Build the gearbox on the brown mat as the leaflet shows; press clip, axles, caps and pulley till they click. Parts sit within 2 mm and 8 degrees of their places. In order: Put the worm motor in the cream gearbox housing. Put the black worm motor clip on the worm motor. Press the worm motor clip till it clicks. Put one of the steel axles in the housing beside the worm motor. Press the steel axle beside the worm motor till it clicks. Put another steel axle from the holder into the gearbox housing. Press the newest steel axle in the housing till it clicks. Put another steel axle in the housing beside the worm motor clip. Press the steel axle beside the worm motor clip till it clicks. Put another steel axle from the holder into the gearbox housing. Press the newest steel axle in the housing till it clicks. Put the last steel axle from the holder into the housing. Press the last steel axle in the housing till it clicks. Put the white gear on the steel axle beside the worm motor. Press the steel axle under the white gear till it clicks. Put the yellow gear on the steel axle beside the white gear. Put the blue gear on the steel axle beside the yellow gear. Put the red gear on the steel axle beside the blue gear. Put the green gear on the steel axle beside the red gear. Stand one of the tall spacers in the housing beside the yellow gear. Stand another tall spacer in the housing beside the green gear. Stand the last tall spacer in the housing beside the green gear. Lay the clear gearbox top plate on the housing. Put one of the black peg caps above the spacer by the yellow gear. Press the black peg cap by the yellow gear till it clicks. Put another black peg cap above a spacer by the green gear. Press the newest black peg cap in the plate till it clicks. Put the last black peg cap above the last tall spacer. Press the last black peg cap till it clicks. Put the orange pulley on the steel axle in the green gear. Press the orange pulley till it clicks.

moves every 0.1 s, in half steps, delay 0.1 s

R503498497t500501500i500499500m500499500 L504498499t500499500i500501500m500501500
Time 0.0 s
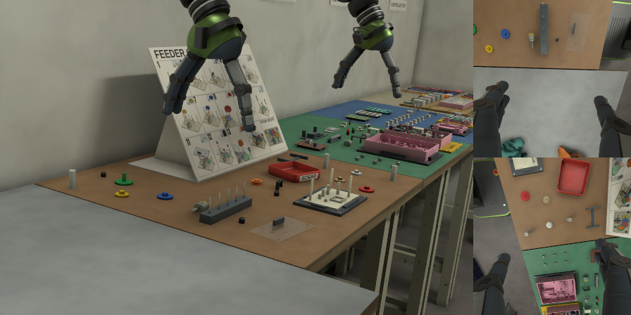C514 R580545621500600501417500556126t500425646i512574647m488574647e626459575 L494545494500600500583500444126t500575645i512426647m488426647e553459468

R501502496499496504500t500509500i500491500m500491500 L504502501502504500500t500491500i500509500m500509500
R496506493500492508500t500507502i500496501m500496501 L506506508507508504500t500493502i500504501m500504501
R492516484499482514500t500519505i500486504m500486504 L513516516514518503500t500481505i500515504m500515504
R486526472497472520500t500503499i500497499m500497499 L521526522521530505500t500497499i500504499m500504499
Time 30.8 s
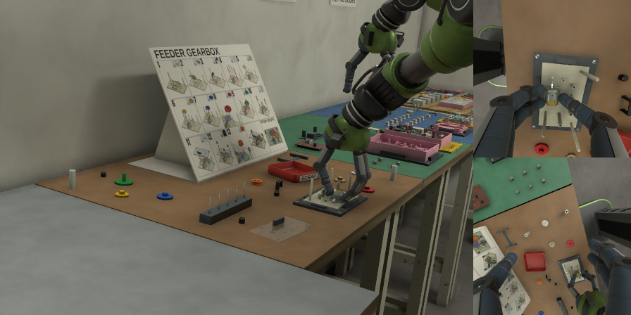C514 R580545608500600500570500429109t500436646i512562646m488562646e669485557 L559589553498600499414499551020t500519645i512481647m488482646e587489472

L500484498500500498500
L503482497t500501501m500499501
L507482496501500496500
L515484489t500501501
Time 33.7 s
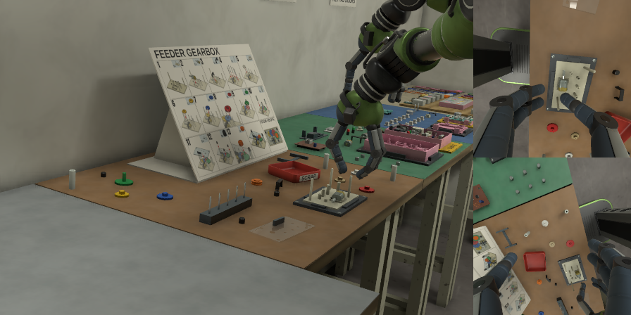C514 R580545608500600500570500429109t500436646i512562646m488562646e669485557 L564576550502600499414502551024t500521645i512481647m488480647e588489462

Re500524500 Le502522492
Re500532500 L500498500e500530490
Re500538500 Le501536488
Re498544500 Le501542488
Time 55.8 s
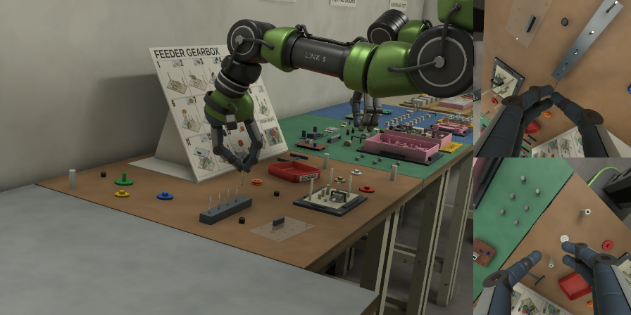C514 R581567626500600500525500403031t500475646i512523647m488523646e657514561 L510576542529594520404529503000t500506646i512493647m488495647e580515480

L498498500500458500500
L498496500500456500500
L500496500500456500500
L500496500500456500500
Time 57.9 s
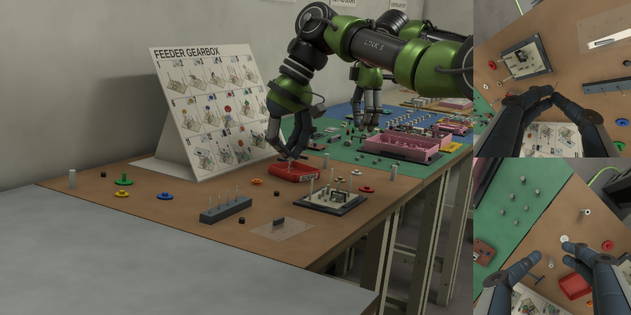C514 R581567626500600500525500403031t500475646i512523647m488523646e657514561 L533568542511594532420527447000t500506646i512493647m488495647e594515466

L584546533500492500500
L566550535500492500500
L542546529500494500500
L526538519
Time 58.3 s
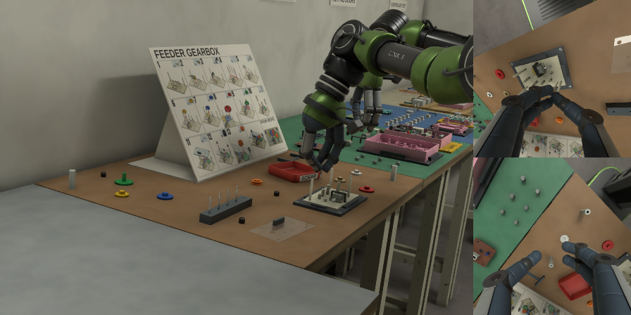C514 R581567626500600500525500403031t500475646i512523647m488523646e657514561 L548575548508594532422526443000t500506646i512493647m488495647e593514461

L512524509500498500500
hold
hold
hold
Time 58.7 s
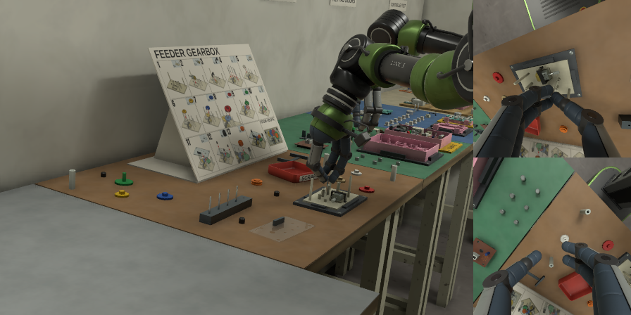C514 R581567626500600500525500403031t500475646i512523647m488523646e657514561 L552581550507595532423525441000t500506646i512493647m488495647e591515463

L503500497
L503502497
L503506497
L502506499
L500506500
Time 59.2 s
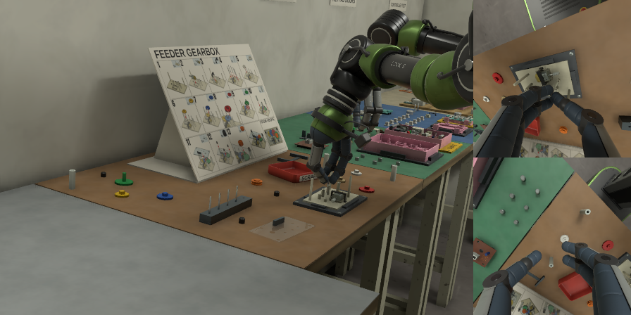C514 R581567626500600500525500403031t500475646i512523647m488523646e657514561 L552581550507595532423525441000t500506646i512493647m488495647e592515462

L500506500
L500506500
hold
L502502500
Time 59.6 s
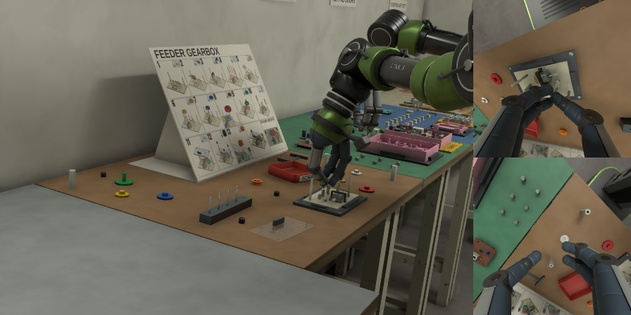C514 R581567626500600500525500403031t500475646i512523647m488523646e657514561 L552582550507595532423525441000t500506646i512493647m488495647e591515463

hold
hold
L500500498
hold
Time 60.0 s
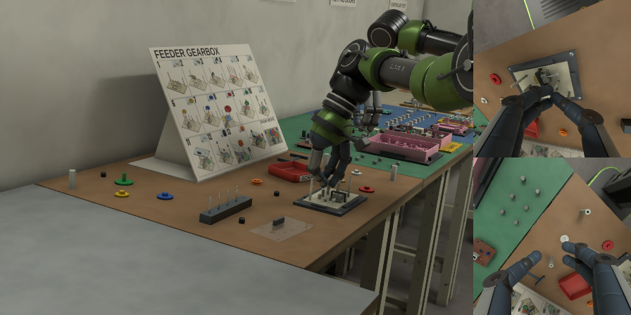C514 R581567626500600500525500403031t500475646i512523647m488523646e657514561 L552583550507595532423525441000t500506646i512493647m488495647e591515463

hold
hold
L502500499
L502502499
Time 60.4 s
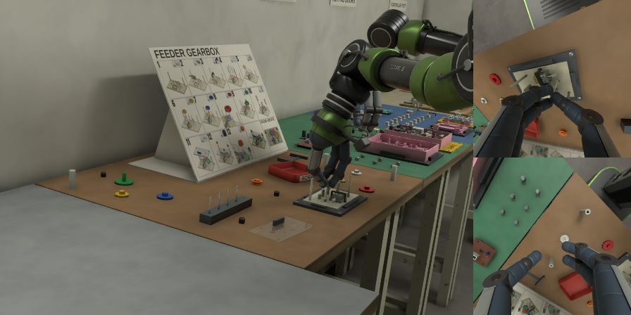C514 R581567626500600500525500403031t500475646i512523647m488523646e657514561 L552583550507595532423526441000t500506646i512493647m488495647e591515463

hold
hold
hold
hold
Li500502499
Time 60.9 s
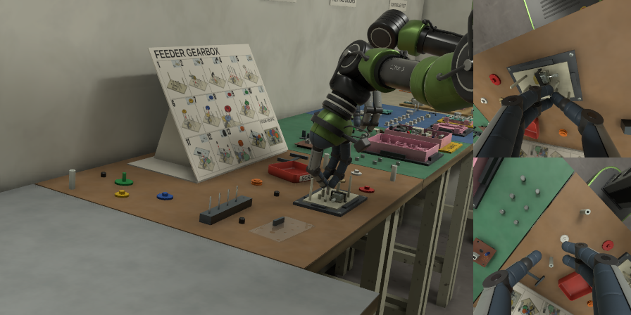C514 R581567626500600500525500403031t500475646i512523647m488523646e657514561 L552583550507595532423526441000t500506646i512493647m488495647e591515463

Lt500499500i500501500
Lt500501500i500499500m500499500
Lt500503500i500498500m500497500
Lt500504500i500496500m500496500
L500500500t500505500i500495500m500495500
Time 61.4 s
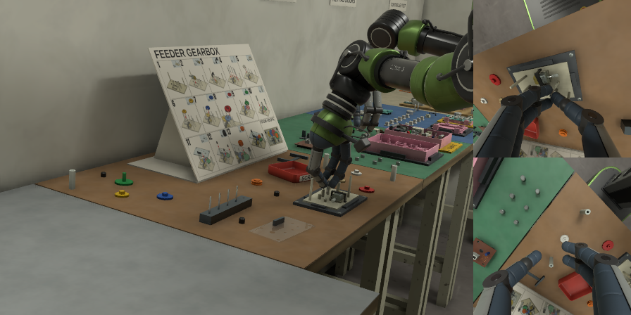C514 R581567626500600500525500403031t500475646i512523647m488523646e657514561 L552583550507595532423525441000t500507646i512492647m488494647e591515463

Lt500506500m500495500
Lt500504500i500498500
hold
hold
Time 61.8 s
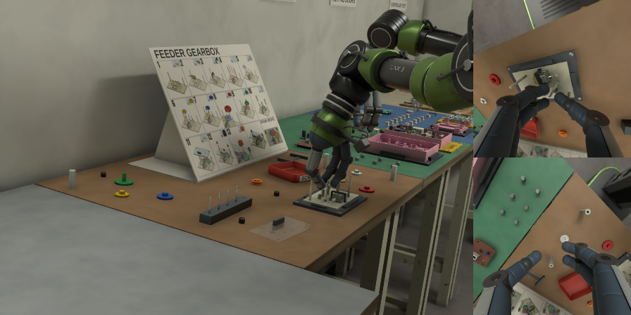C514 R581567626500600500525500403031t500475646i512523647m488523646e657514561 L552583550507595532423525441008t500513646i512487647m488489647e591515463

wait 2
L502492499497506503500
L504486501492510508500
L506484501486514513500
L505484503484516515500
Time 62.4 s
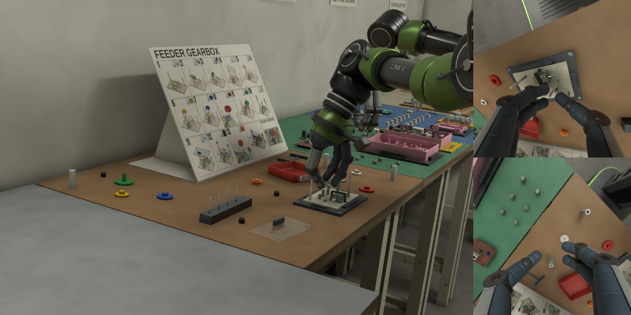C514 R581567626500600500525500403031t500475646i512523647m488523646e657514561 L552582550506595530421523443009t500513646i512487647m488488647e591515463

L506486501484518517500
L506486501484518517500
L508488500481518518500
L510490500482518516500
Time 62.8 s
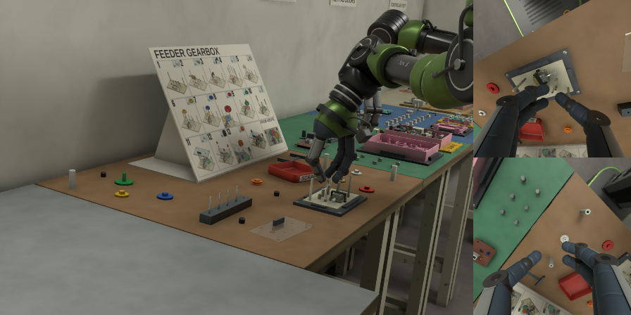C514 R581567626500600500525500403031t500475646i512523647m488523646e657514561 L552580551500598521415511449009t500513646i512487647m488488647e589515465

L510492500482518516500
L512494501484518517500
L513496499481518518500
L515498500481520518500
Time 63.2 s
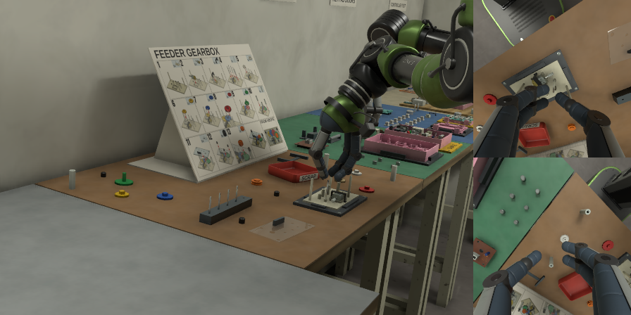C514 R581567626500600500525500403031t500475646i512523647m488523646e657514561 L554579551492599510409497458009t500513646i512487647m488488647e588515467

L516500500481520518500
L516502500481520518500
L515504500481518518500
L511506499482518516500
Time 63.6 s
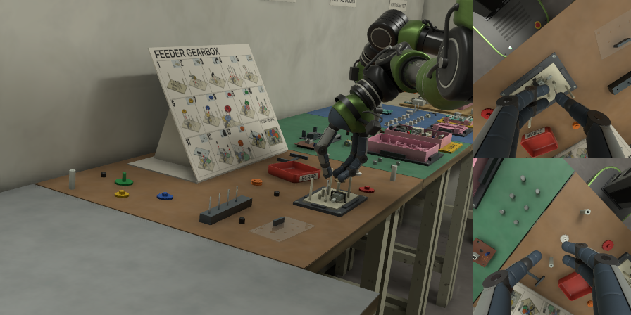C514 R581567626500600500525500403031t500475646i512523647m488523646e657514561 L556579551482598501406483470009t500513646i512487647m488488647e587516470

L506504500489512512500
hold
hold
L502500499500500500500
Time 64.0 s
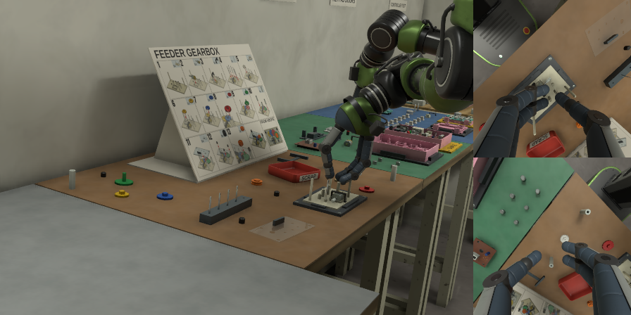C514 R581567626500600500525500403031t500475646i512523647m488523646e657514561 L557579551475597495406474479009t500513646i512487647m488488647e587516472

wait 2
Lt500501500m500499500
hold
L500496500503498497500
L498494501508492492500
L496492501514486487500
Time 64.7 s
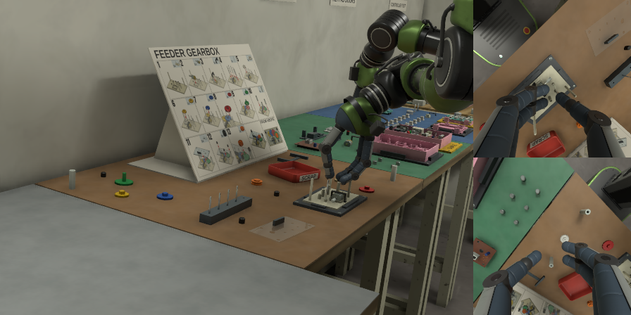C514 R581567626500600500525500403031t500475646i512523647m488523646e657514561 L557579551475597495406475478010t500514646i512487647m488487647e587516472

L492494500518482484500
L488494499519480482500
L486496499521480483500
L486498497519480482500
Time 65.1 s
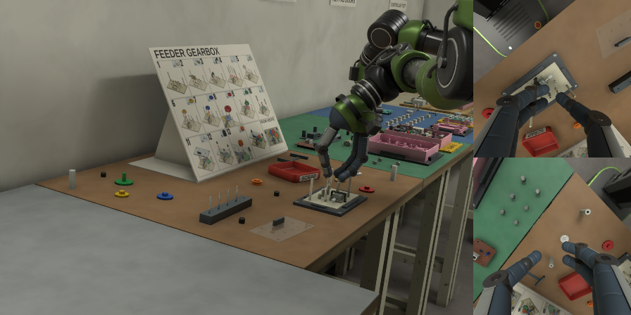C514 R581567626500600500525500403031t500475646i512523647m488523646e657514561 L556578551485599503407487467010t500514646i512487647m488487647e587516470

L488502497519480482500
L490504498518482484500
L490504498518482484500
L491506496518482484500
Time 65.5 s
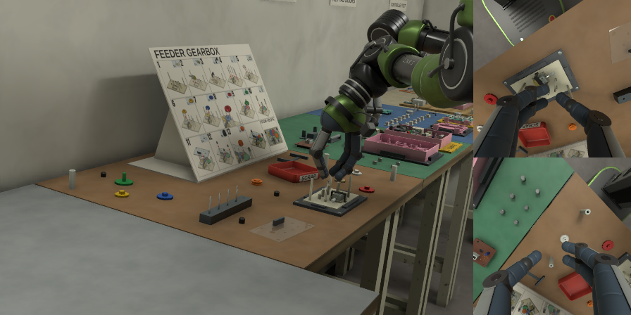C514 R581567626500600500525500403031t500475646i512523647m488523646e657514561 L554579551494599513410500456010t500514646i512487647m488487647e588515468

L493508496518482484500
L495512495518482484500
L497512497518482484500
L497512495516482483500
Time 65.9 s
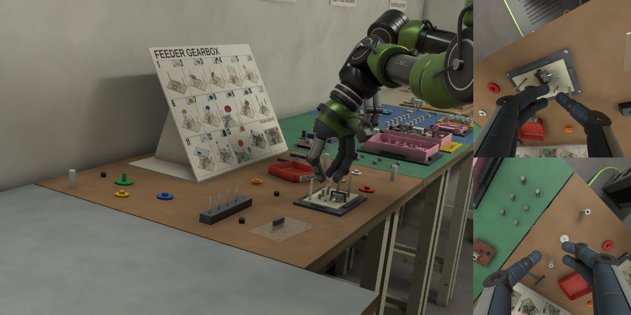C514 R581567626500600500525500403031t500475646i512523647m488523646e657514561 L552581551502597523416514447010t500514646i512487647m488487647e589515465

L497514495516484485500
L499512498513488489500
L499508498
hold
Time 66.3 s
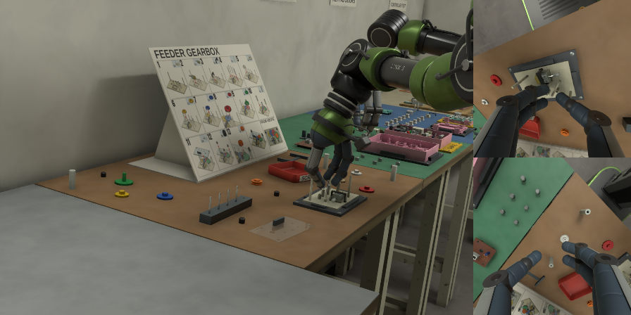C514 R581567626500600500525500403031t500475646i512523647m488523646e657514561 L552583551507595532423525442010t500514646i512487647m488487647e591515463

hold
hold
Lt500495500i500505500m500504500
Lt500494500i500506500m500505500
Lt500494500m500505500
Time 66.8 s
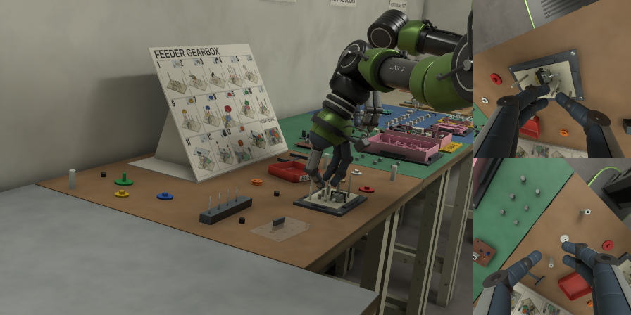C514 R581567626500600500525500403031t500475646i512523647m488523646e657514561 L552583551507594532423526442006t500512646i512489647m488488647e591515463

Lt500494500i500506500m500506500
Lt500498499i500502499m500501499
Lt500497499i500502499m500502499
Lt500497499i500503499m500502500
